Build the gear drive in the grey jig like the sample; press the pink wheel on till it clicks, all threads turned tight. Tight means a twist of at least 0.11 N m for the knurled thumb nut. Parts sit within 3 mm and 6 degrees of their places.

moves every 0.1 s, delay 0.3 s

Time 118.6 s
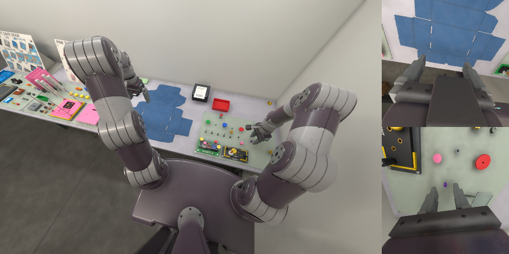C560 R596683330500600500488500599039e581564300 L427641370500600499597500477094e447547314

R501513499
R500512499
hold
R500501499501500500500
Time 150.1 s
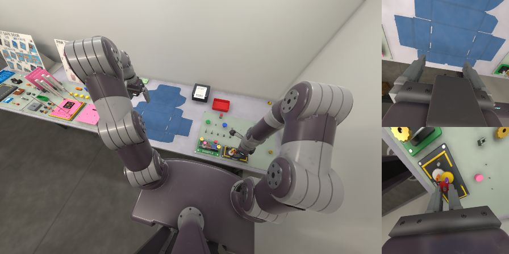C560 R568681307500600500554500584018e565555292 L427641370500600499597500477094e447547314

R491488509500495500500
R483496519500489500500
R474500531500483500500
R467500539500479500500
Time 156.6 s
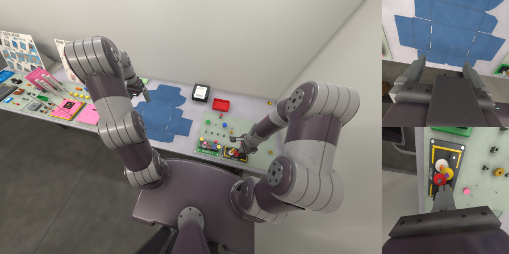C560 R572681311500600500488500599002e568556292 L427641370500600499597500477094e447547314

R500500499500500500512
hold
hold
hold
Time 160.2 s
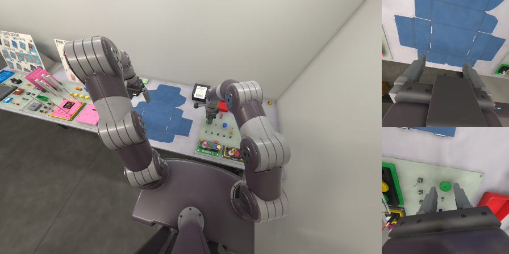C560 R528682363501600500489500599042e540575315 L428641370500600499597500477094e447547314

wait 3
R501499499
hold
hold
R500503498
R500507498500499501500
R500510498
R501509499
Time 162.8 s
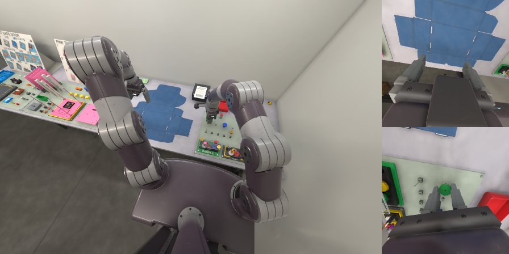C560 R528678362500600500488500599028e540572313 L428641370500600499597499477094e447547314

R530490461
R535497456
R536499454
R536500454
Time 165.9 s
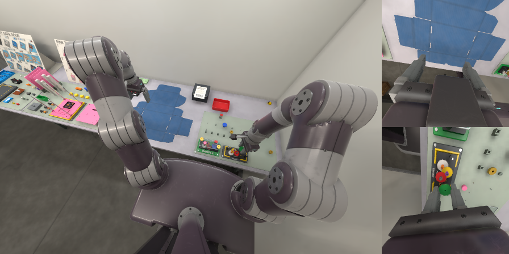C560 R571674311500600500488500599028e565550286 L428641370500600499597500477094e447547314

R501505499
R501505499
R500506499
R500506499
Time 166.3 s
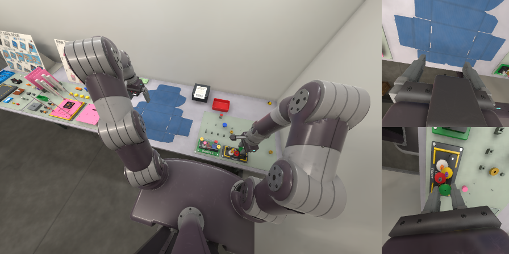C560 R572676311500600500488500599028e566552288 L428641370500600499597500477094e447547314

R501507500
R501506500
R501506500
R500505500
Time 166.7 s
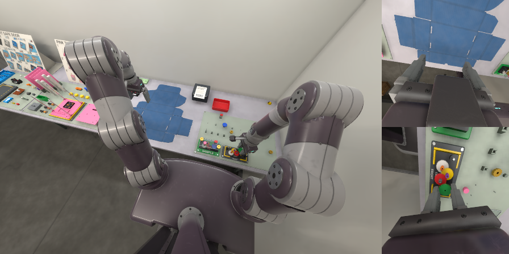C560 R572678311500600499488501599028e567554290 L428641370500600499597500477094e447547315

R500505500
R500506500
R500505500
hold
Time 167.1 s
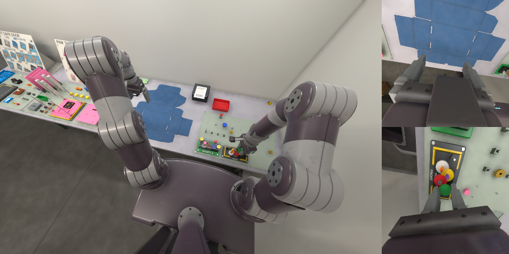C560 R572680311500600499488501599028e567555292 L428641370500600499597500477094e447547315

R500499499
R500499500
hold
hold
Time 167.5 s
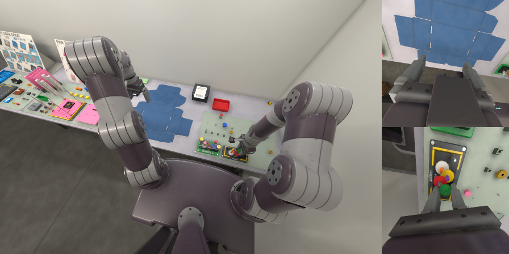C560 R572682311500600499488501599028e567557293 L428641370500600499597500477094e447547315

hold
hold
R500500500501500500510
hold
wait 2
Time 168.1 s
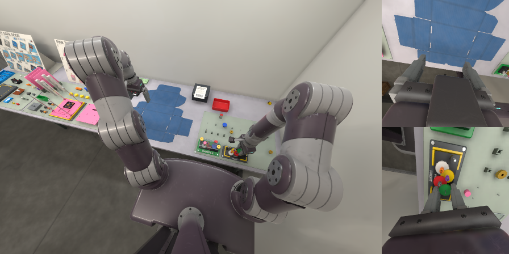C560 R571682311500600499488501599028e567557293 L428641370500600499597500477094e447547315

hold
hold
R501492499
R501484499
R500475499500501500500
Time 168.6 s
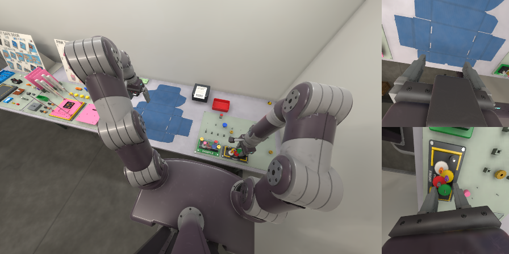C560 R571682311500600500488500599038e567557293 L427641370500600499597500477094e447547314

R497471500
R489478507500505500500
R479489516499509500500
R468497525499514500500
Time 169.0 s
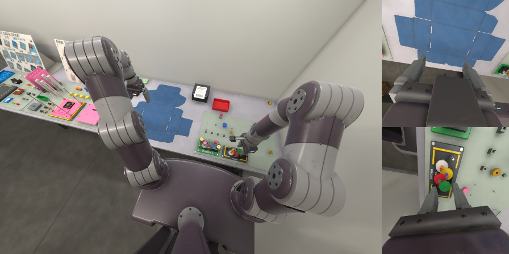C560 R571674311500600500489500599038e565550286 L427641370500600499597500477094e447547314

R460499532500517500500
R456500535501519500500
R455500535501520500500
R455500534501520501500
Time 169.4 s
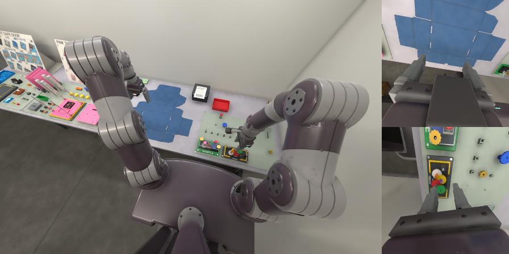C560 R561670319501600500503500600038e557550289 L427641370500600499597500477094e447547314

R455500534500520501500
R455502535500519501500
R457505534501518501500
R467512526501515501500
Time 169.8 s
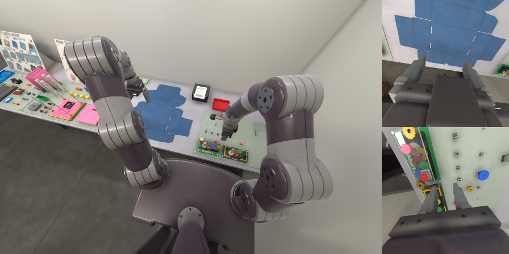C560 R542670333501600500531500595038e547554296 L428641370500600499597500477094e447547314

R476518518501511501500
R488515509
R496508503501502501500
hold
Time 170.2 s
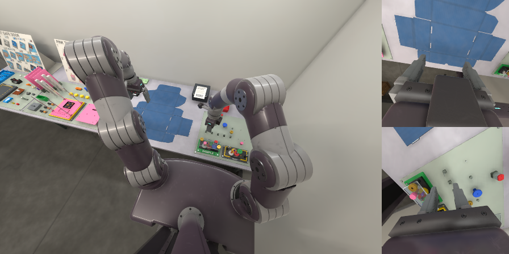C560 R528673344501600499551500586038e540560302 L428641370500600499597500477094e447547314

hold
hold
hold
hold
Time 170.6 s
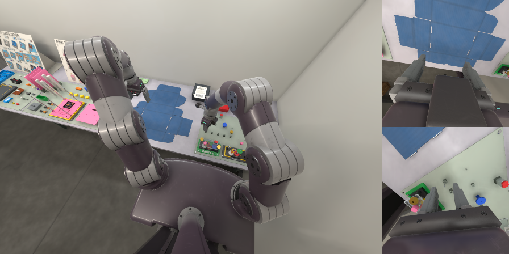C560 R524677346500600500555500583038e538564305 L428641370500600499597500477094e447547314

R500505499501500500476
R499510498
R499512498
R500511498500499500500
R500507499
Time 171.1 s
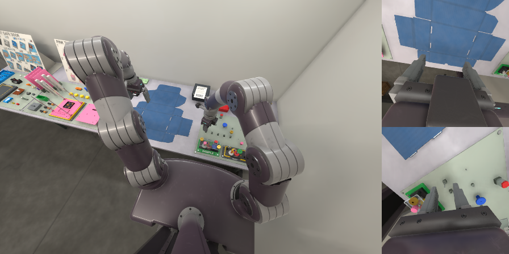C560 R524679346500600500555500583038e537565306 L428641370500600499597500477094e447547314

R500503499
hold
hold
hold
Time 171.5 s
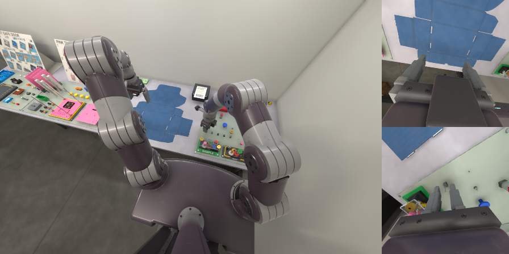C560 R524683346500600500555500584014e537568307 L428641370500600499597500477094e447547314

R501499499500500500486
hold
hold
hold
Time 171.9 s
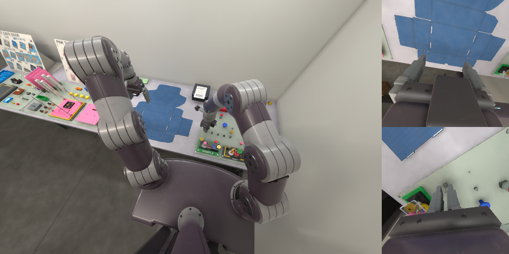C560 R524683346500600500555500584002e537568307 L428641370500600499597500477094e447547314

R501495499
R501489499
R502477497
R506464493
R515459486
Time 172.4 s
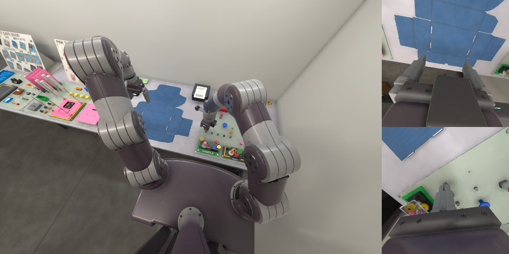C560 R524681346500600500555500584002e537566306 L428641370500600499597499477094e447547314

R528463476
R538474468
R543487464
R544497462
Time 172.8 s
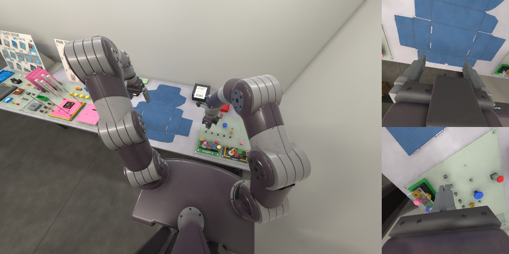C560 R528668342500600501555499584002e542555297 L428641370500600499597499477094e447547314

R545499462
R545500462
R544500462
R544501461
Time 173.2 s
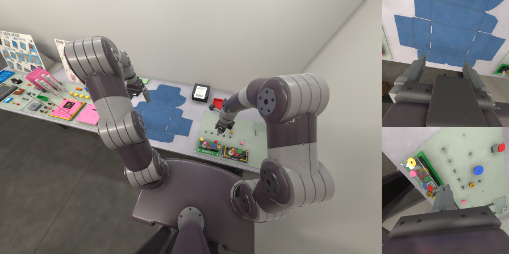C560 R543663331499600501555500584002e549549289 L428641370500600499597499477094e447547314

R544503462
R538511468
R528522477
R516527486
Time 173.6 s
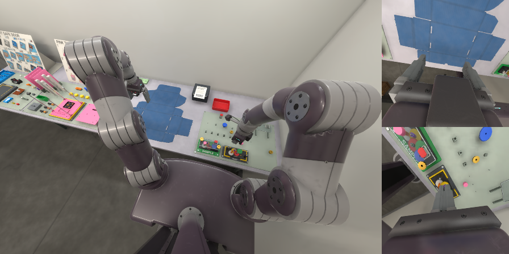C560 R564663314500600501555500584002e560544279 L427641370500600499597499477094e447547314

R507526493
R502518498
R501509499
hold
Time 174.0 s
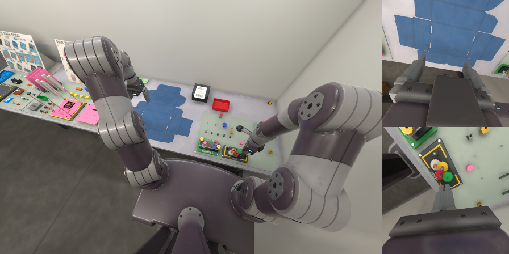C560 R574672306500600500555500584002e566550284 L427641370500600499597500477094e447547314

hold
hold
hold
hold
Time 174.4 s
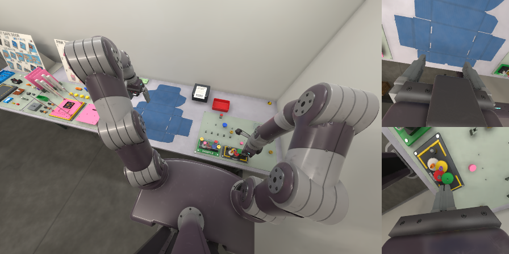C560 R574676306501600500554500584002e567551285 L427641370500600499597500477094e447547314

hold
R500501499
R499503499
R499505499
R499505499
R500505499
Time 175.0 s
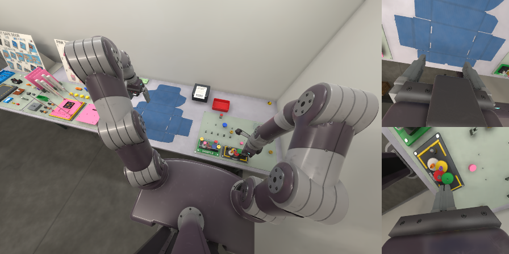C560 R574676306501600500555500584002e567552286 L427641370500600499597500477094e447547314

R500505499
R500505499
R500505499
R501503499
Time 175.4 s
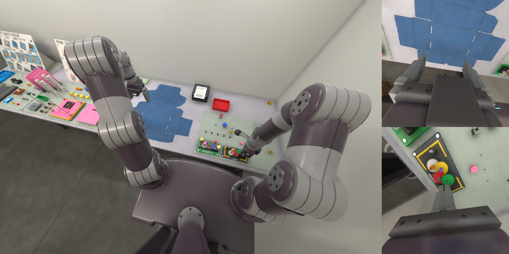C560 R574679306501600500555500584002e568554288 L427641370500600499597500477094e447547314

R501501499
hold
hold
R500500500500500501512
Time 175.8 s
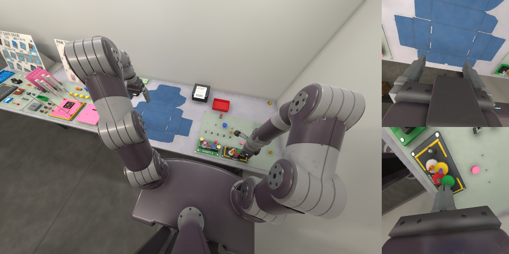C560 R574680306501600500554500584002e568555289 L427641370500600499597500477094e447547314

hold
hold
hold
hold
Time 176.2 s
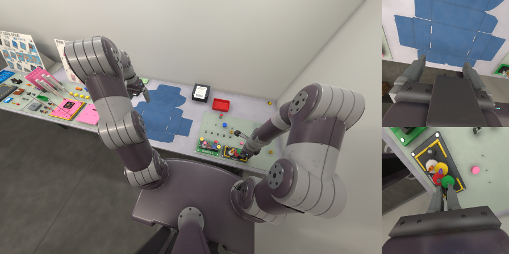C560 R574681306500600500555500584014e569555289 L427641370500600499597500477094e447547314

hold
hold
hold
R500492498500501500528
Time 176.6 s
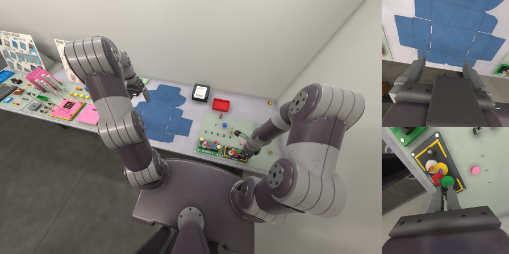C560 R574681306500600500555500584014e569555289 L427641370500600499597500477094e447547314

R500484498
R500479499
R499480502
R496487512
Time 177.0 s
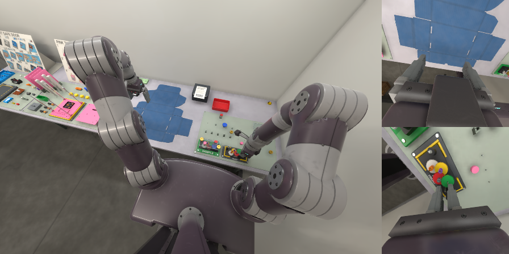C560 R573678306500600500555500583042e568553287 L427641370500600499597500477094e447547314

R492494525
R487499539
R484499549
R482500552
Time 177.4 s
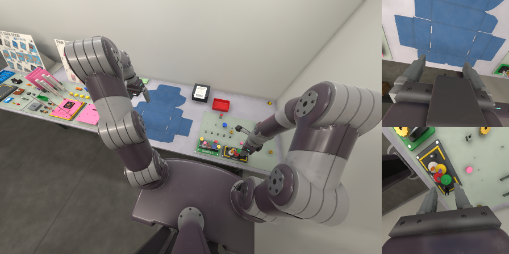C560 R572672311500600500555500583042e565550286 L428641371500600499597500477094e447547315

R482500553501500500500
R482501553
R482503554
R483512551
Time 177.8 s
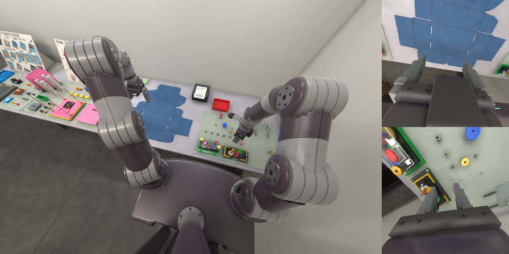C560 R564672332500600499555500583042e560554296 L428641370500600499597500477094e447547314

R486520544
R491520529
R496513514
R499506504
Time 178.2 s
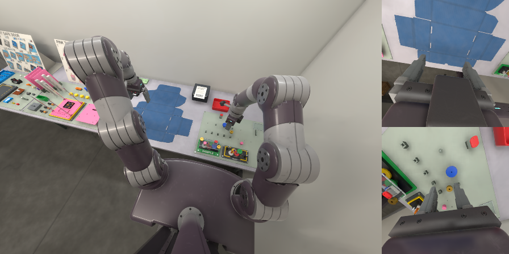C560 R557677352500600499555501583042e556565308 L428641370500600499597500477094e447547314

hold
hold
hold
hold
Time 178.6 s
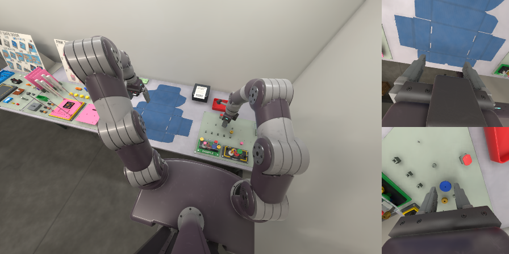C560 R555681356500600500555500583042e555569311 L427641370500600499597500477094e447547314

R500499499
R500499499
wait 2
R500503499500499500500
R500508499
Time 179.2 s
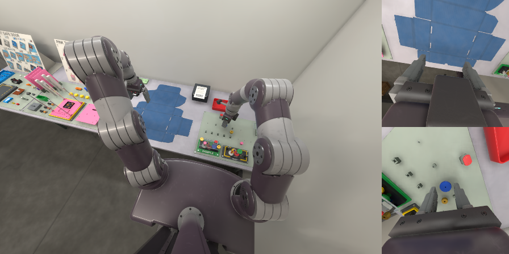C560 R555681356500600500555500583042e555569311 L427641370500600499597500477094e447547314

R500510499
R501509499
R501505499
hold
hold
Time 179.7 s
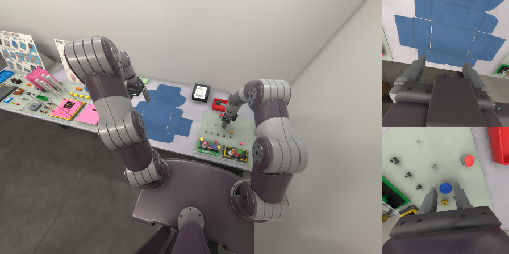C560 R555684356500600500555500584042e555572313 L427641370500600499597500477094e447547314

hold
hold
R500499499500500500460
R500499499500500500460
R500499499500500500469
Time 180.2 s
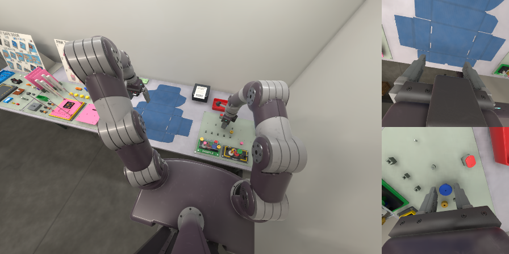C560 R555685356500600500555500584042e555572313 L427641370500600499597500477094e447547314

hold
R501496499
R501489499
R501477499
R501464498
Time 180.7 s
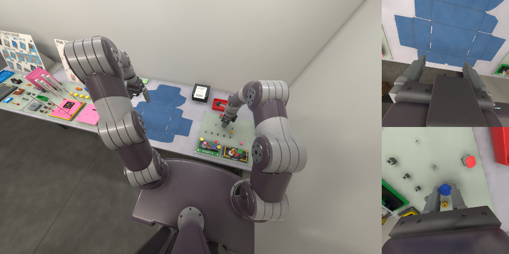C560 R555685356500600500555500584028e555572313 L427641370500600499597500477094e447547314

R503462490
R507469480
R512481466
R516491454
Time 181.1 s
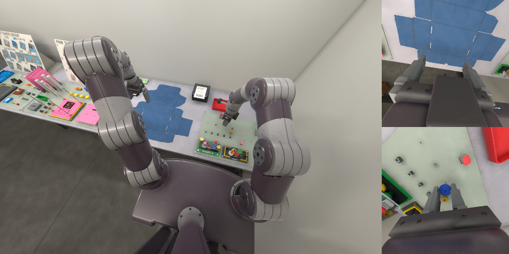C560 R555674356500600501555499584028e556563307 L427641370500600499597499477094e447547314

R518498447
R519500445
R519500444
R519500444
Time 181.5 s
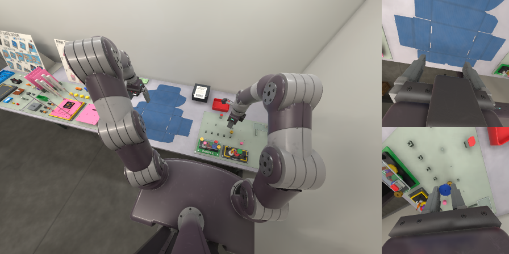C560 R561667342500600501555499584028e559554296 L427641370500600499597499477094e447547314

R519500446
R517500451
R513500461499500500500
R508500476
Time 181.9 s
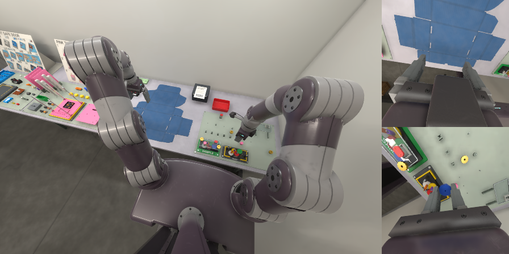C560 R569667320500600501555499584028e563548284 L427641370500600499597499477094e447547314

R504500489
hold
hold
hold
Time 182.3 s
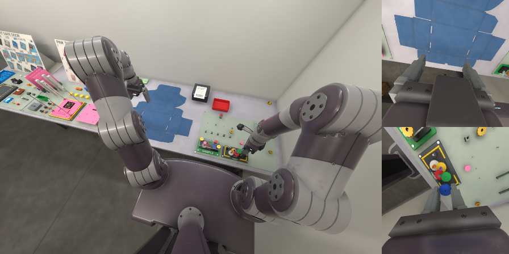C560 R573667307500600500555500584028e565546279 L427641370500600499597500477094e447547315

hold
hold
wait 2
R500501499
R500503498
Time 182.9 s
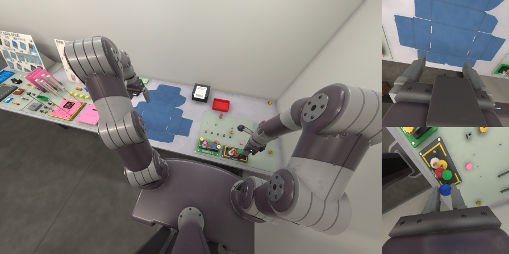C560 R574667306500600500555500584028e565546279 L428641370500600499597500477094e447547314

R500504498
R501505498
R501505499
R500505499
R500505499
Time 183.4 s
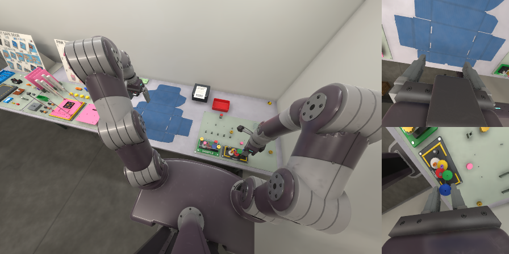C560 R574669306500600500555500584028e565547280 L428641370500600499597500477094e447547314

R500505498
R501505498
R501505499
R501505499
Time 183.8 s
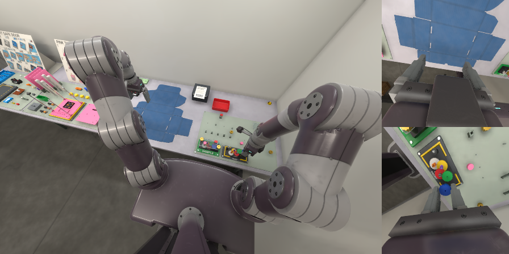C560 R574671306500600500555500584028e566549282 L428641370500600499597500477094e447547314

R500505499
R500505499
R500505499
R500505499
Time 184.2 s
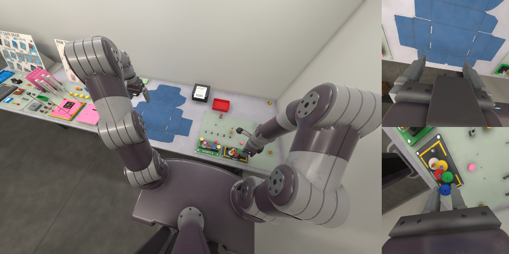C560 R574674306500600500555500584028e567550284 L427641370500600499597500477094e447547314

R500504500
R500504500
R501505500
R501506499
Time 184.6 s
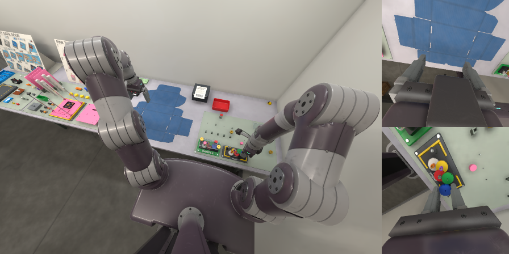C560 R574676306500600500555500584028e567552286 L427641370500600499597500477094e447547314

R501505499
R501505500
R500505500
R501504500
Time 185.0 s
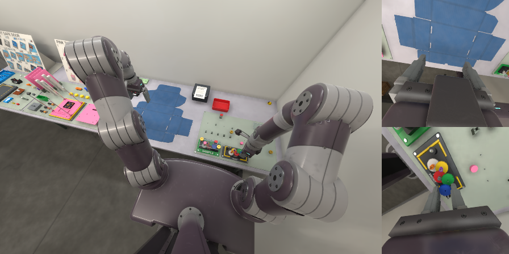C560 R574679306500600500555500584028e568554288 L428641370500600499597500477094e447547315

R501502499
hold
hold
R501500499500500500510
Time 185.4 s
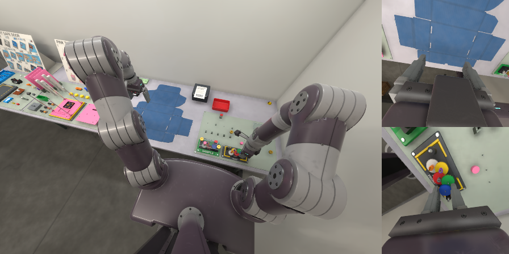C560 R574680306500600500555501584028e569555289 L428641370500600499597500477094e447547315

hold
hold
hold
hold
